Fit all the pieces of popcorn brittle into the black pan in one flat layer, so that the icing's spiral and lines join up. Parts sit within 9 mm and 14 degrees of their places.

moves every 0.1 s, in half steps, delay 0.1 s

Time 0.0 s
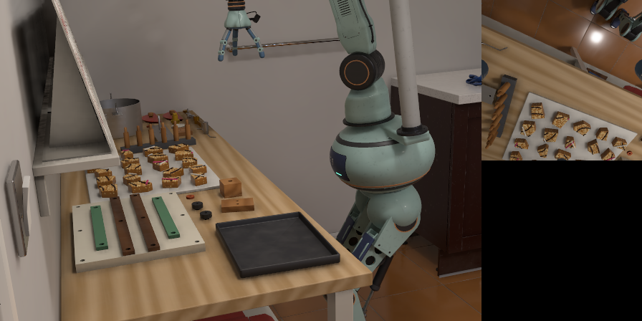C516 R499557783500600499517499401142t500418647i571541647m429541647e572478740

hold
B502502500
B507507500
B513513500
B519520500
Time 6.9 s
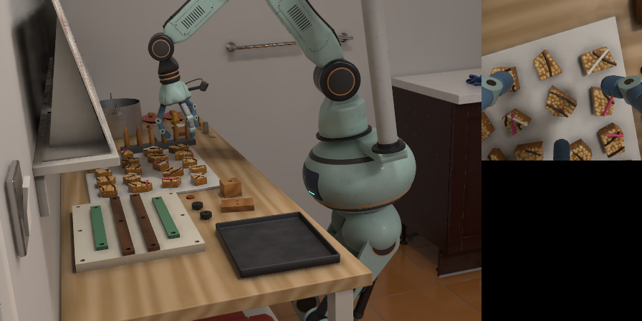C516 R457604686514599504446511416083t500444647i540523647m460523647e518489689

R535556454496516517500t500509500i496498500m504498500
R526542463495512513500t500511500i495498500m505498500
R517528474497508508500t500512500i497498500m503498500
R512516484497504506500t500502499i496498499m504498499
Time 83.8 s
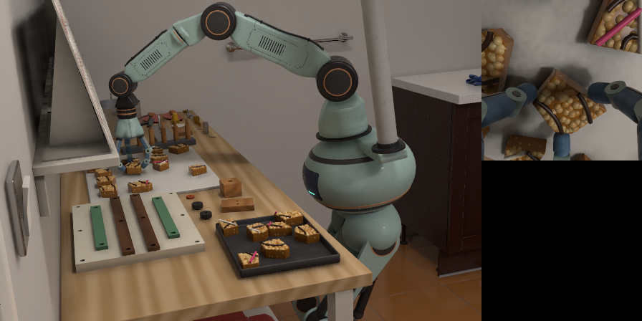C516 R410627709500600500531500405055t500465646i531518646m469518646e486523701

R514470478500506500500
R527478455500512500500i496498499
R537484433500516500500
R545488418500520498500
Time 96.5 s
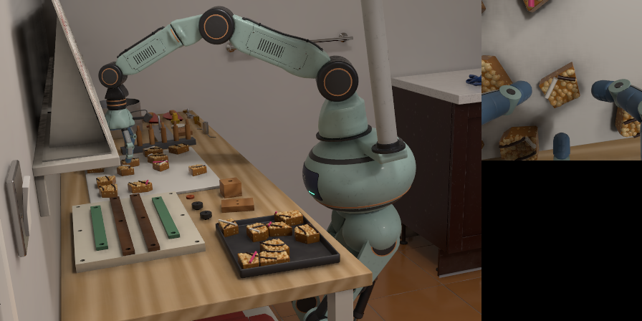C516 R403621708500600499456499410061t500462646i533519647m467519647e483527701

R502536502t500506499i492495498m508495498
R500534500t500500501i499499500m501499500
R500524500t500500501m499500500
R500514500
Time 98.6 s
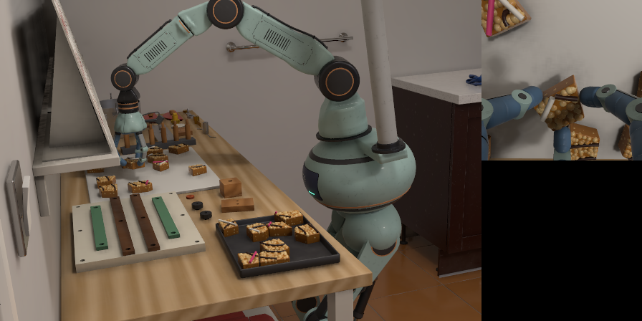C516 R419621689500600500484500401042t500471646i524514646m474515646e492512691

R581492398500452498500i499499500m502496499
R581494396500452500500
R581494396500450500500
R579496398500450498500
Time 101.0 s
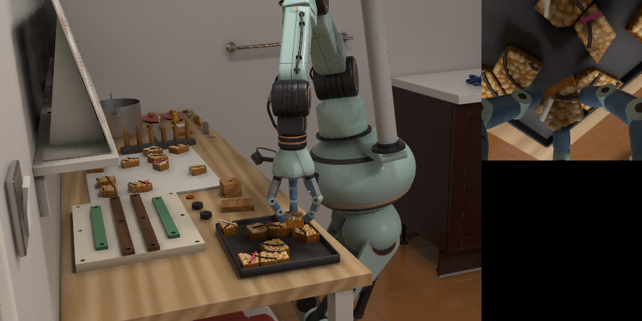C516 R526618554500600500586500550042t500471646i525513646m474515646e541510626

R549504438500470498500
R539506451498476500500
R526504465498484500500
R516502478498490500500
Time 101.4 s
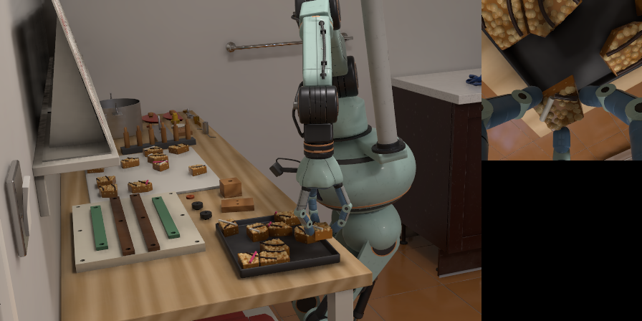C516 R535619543500600500575500566042t500471646i525513646m474515646e546518619

R507500491
R502500498
hold
hold
R495512507i497499499m503497499
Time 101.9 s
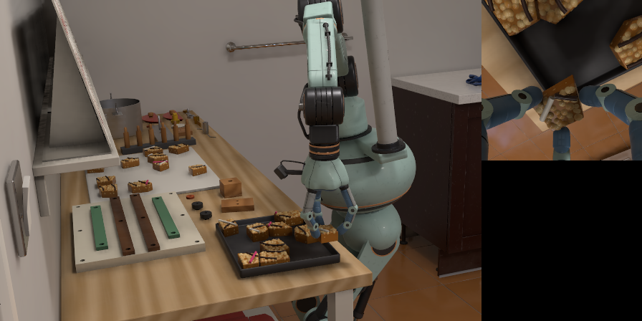C516 R536620542500600500574500567042t500471646i525513646m474515646e546518619

R491526511500500498500
R493532507i499500499
R498530502
R502524500
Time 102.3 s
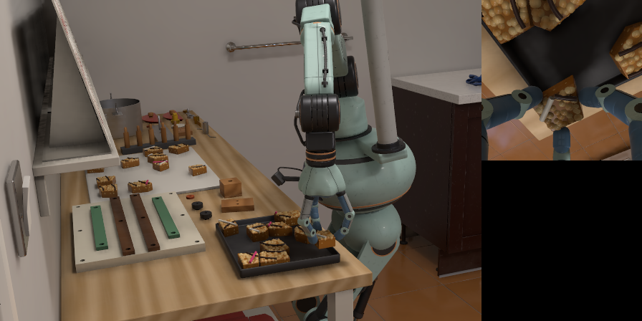C516 R535625543501600500574500567042t500471646i524513646m474515646e545520618

R502516500
R502512502
R502510502
hold
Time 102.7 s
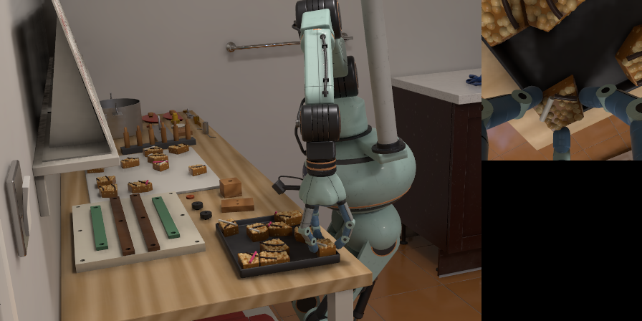C516 R535629543501600500574500567042t500471646i524514645m474515646e545521617

R500502500
R500502500
hold
Rt500503499i499500500
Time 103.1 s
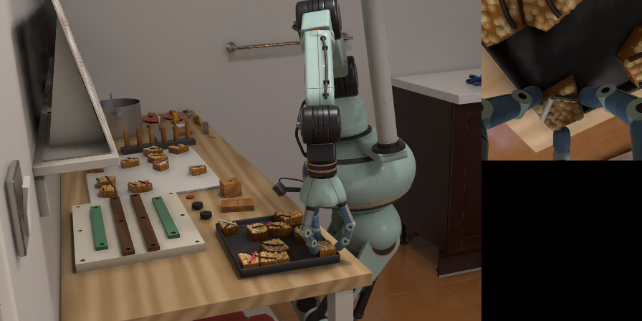C516 R535629543501600499574500567042t500471646i524513645m474515646e545522617

Rt500501500i499500500m501499500
Rt500499500i501501500m499501500
Rt500496500i503502500m497502500
Rt500496500i504502500m497502500
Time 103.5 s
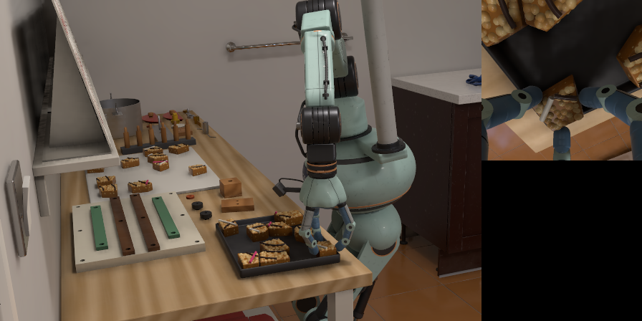C516 R535629543501600499574500567043t500470646i524514646m473516647e545522617

hold
Ri503501500
Rt500499500i502501501m499500500
R500498500i502501501
R500490500t500499500
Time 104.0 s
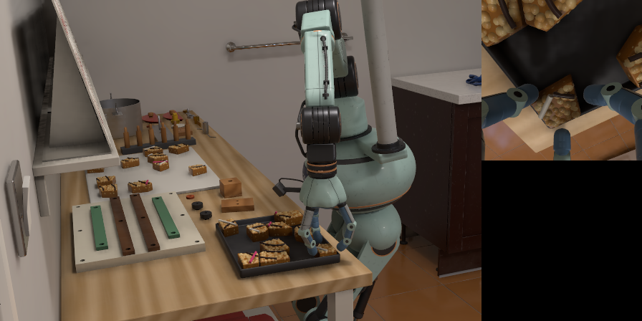C516 R535629543501600500574500567051t500466646i529516646m471517646e545522617

R498482502500502500500i501501500
R491474513500506500500
R479468529500514500500
R464472550500524500500
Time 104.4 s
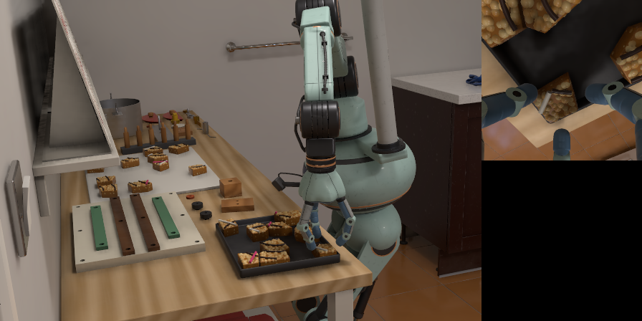C516 R534625545501600499576500564053t500465646i530517646m470517646e544517620

R450480570500532500500
R438484588500540500500
R431484599502544500500
R429486603502546500500
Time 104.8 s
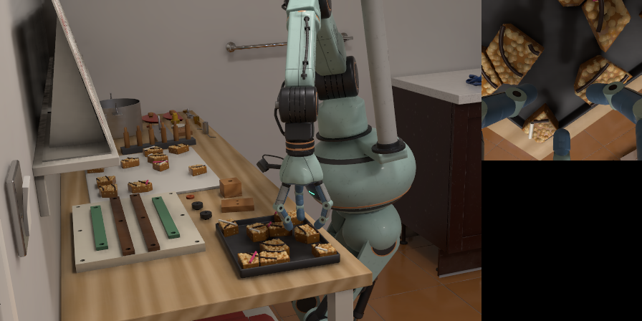C516 R522620562501600499591500542053t500465646i530517646m470517646e538505632

R427490603502548500500
R427492603502548500500
R427492603502548500500
R429494603502546500500
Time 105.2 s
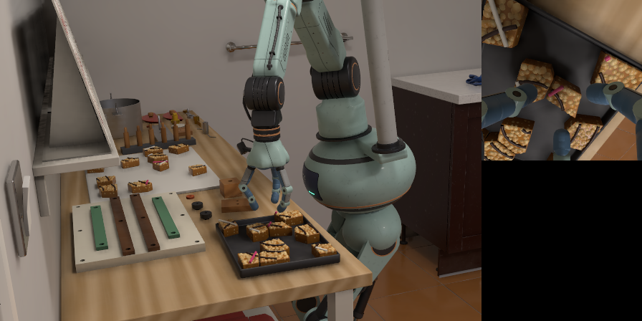C516 R506618585501600499600499506053t500465646i530517646m470517646e531497646

R429496603502546500500
R427496603502548500500
R425496603502548500500
R427496603502548500500
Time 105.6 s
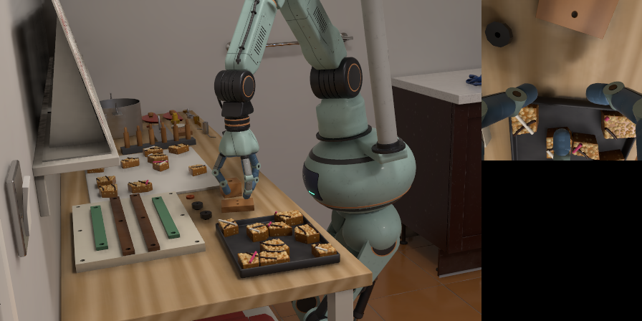C516 R490617608501600499595499470053t500465646i530517646m470517646e525493659

R427498603502548500500
R425498603504548502500
R427498603504546502500
R427498605502546500500
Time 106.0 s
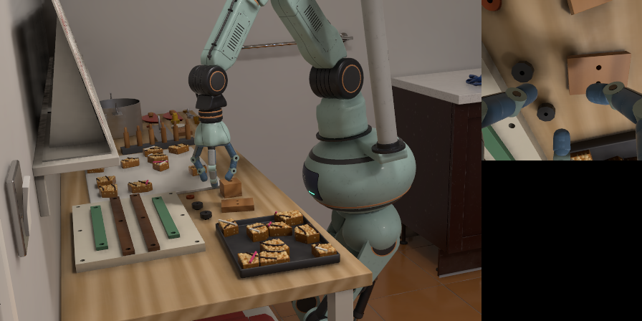C516 R474616630501600499578499438053t500465646i530517646m470517646e520492669

R427500603502548500500
R427500603502548502500
R425502603502548502500
R427502603502548500500
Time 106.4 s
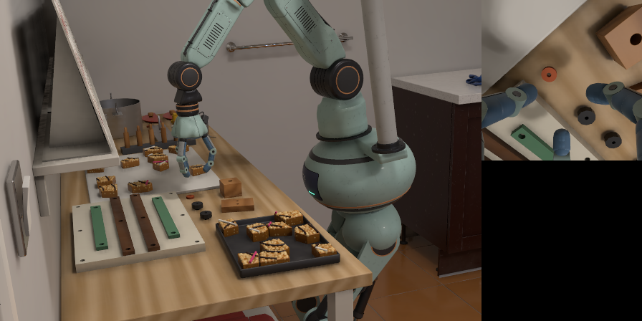C516 R458616653501600499551499414053t500465646i530517646m470517646e514493678

R427502603502546500500
R427502603502546502500
R427502603502548502500
R427504603502548502500
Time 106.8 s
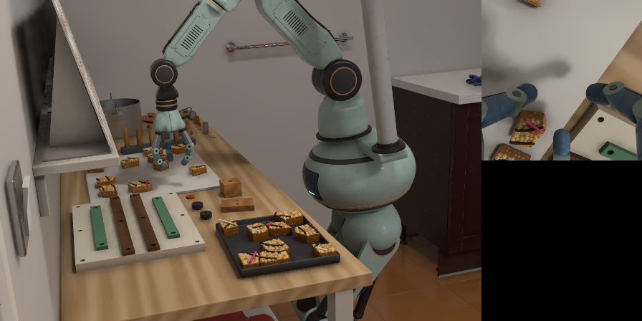C516 R442617676501600499517499401053t500465646i530517646m470517646e505498687

R427506603502546502500
R427506603502546502500
R429506603502548500500
R429506603502548500500
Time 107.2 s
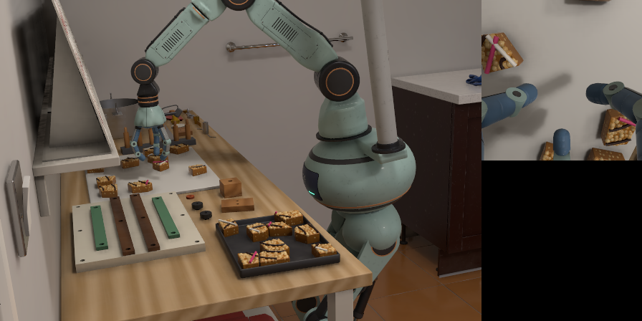C516 R426618699501600500480500402053t500465646i530517646m470517646e496508697

R429508601502546502500
R436510590502542502500
R445510581500538502500
R455510566500530502500
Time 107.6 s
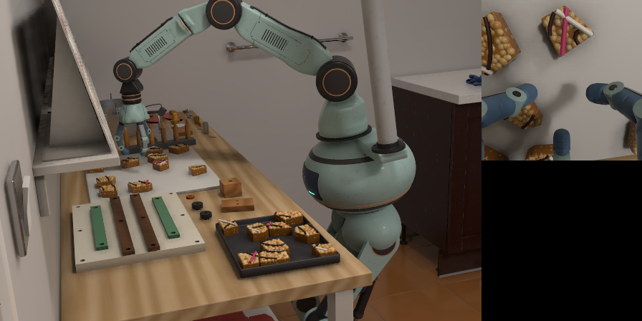C516 R411619720501600500448501414053t500465646i530517646m470517646e487522707

R465508548502522502500
R478506533502514502500
R486504520500508502500
R493502509500504502500
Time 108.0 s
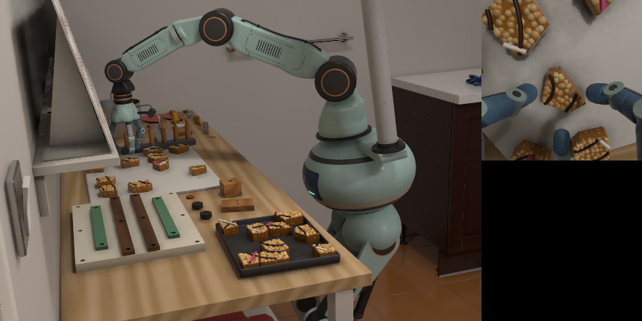C516 R404621730501600500436501423053t500465646i530517646m470517646e483530711

hold
hold
R500500500
R500502500m501500500
R502514498t500503499i496498499m504498499
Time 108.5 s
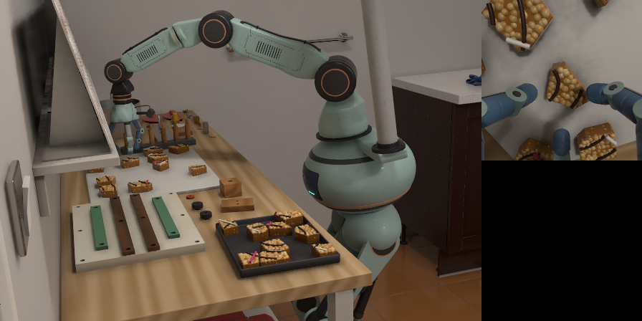C516 R404621731500600500435500424053t500465646i530517646m470517646e483530712

R504528496t500500501i500500501m501500500
R502536496498502500500t500503499i497498499m504498499
R502536498t500500501i501500501m499500501
R500524500500500500500
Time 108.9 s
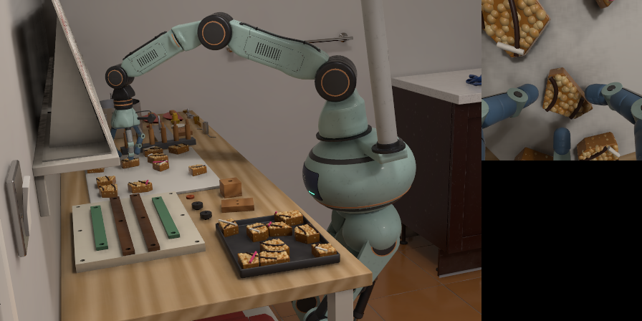C516 R404627730500600499434500425048t500467646i528516646m473516646e482533712

R500512500
R500506500
R500502500
hold
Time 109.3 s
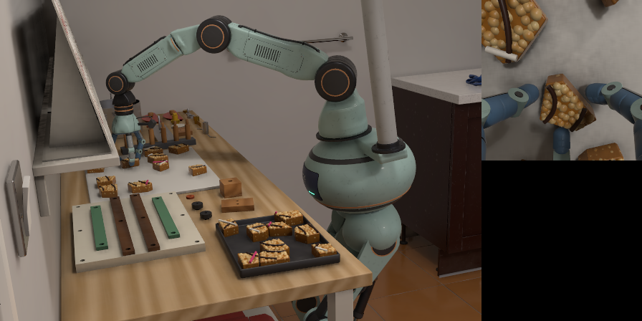C516 R404630730500600500435500424050t500467647i529517647m472516647e482534712

hold
Rt500506500i495497500m505497500
hold
Rt500506500i495497500m505497500
R500498500t500502499i498499499m502499499
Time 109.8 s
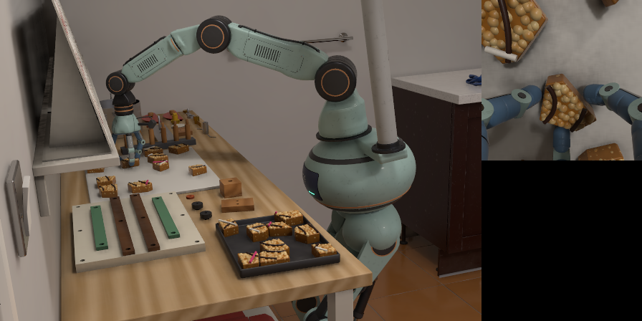C516 R404630730500600500435500424041t500472647i526514647m475514647e482534712

R500492500t500504498i495498498m505497498
R500486500
R500474500t500504499i495497498
R502466496500498500500i495497499m505498499
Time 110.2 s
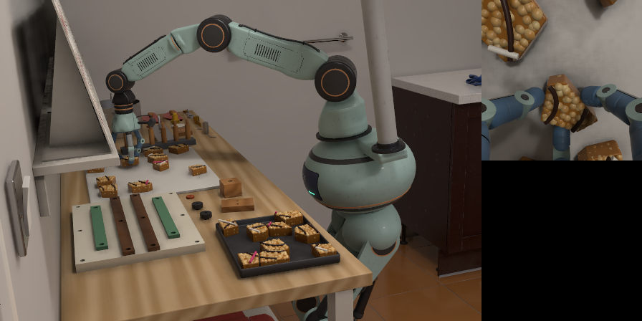C516 R404628730500600500435500424039t500473646i525514646m476513647e482532712

R515468476500488500500
R533478452500478500500
R546486430500468500500
R555490417500462500500
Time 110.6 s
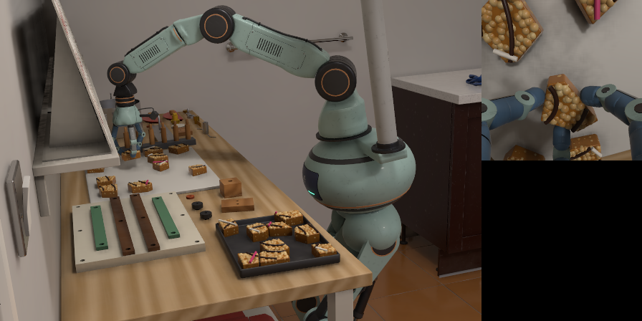C516 R409622723500600500444500417039t500473646i525514647m476514647e487521706

R563490404500456500500
R569490396500452498500
R572492391500450498500
R572494391500450498500
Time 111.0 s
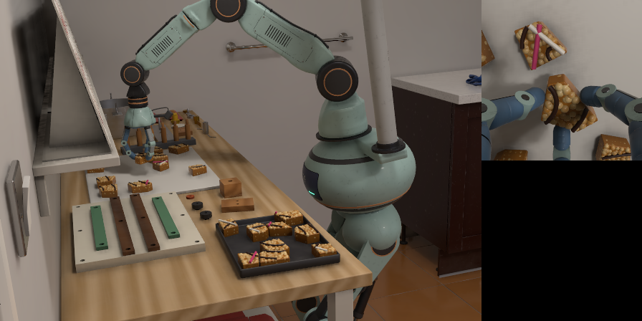C516 R424620701500600500475500403039t500473646i525514647m476514647e496507695

R574494389498448498500
R574496391498448498500
R572496391500450498500
R572496391500450500500
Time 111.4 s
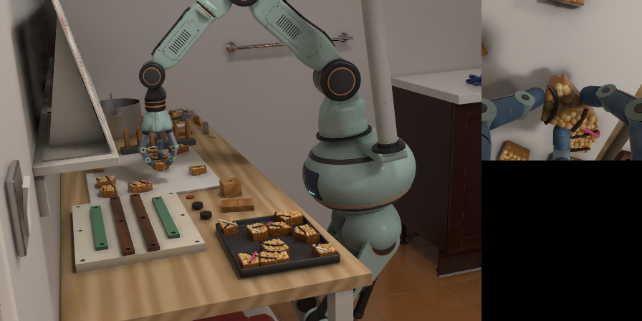C516 R440619677500600500515500401039t500473646i525514647m476514647e506498684

R570496391498450500500
R572496391498450498500
R572498391500450498500
R572498391500450498500
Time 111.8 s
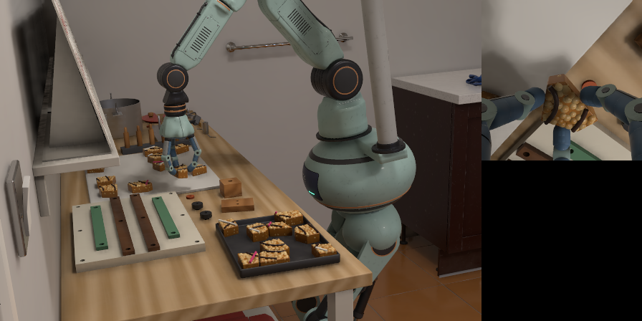C516 R456618653500600500551500414039t500473646i525514647m476514647e514494675

R572498391498450498500
R572498391498450498500
R572500391498450498500
R574500389498450500500
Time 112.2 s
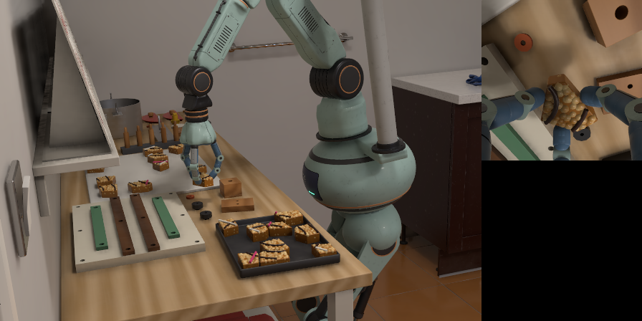C516 R472618629500600500580500440039t500473646i525514647m476514647e520493665

R574500389498448500500
R572500391500448498500
R570502391500450498500
R572502389498450498500
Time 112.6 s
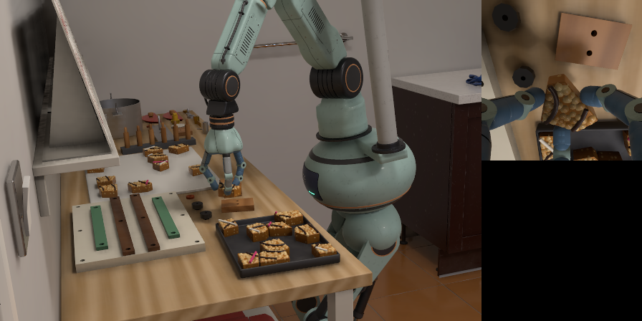C516 R488618605500600500597500475039t500473646i525514647m476514647e526495653

R574502389498450498500
R572504393498452500500
R565504402498456500500
R557504415498460498500
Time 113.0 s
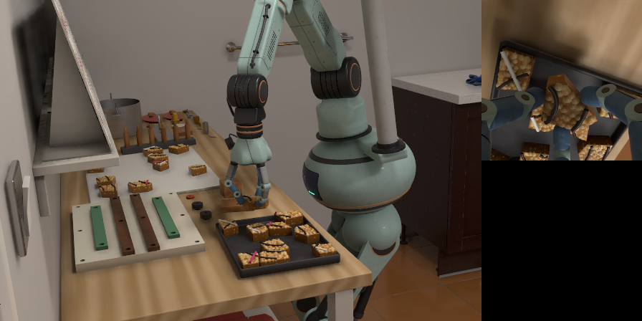C516 R505618581500600500599500513039t500474646i525514647m476514647e532501641

R543504433498468498500
R534504448498476500500
R524504465500484500500
R516502478500490500500
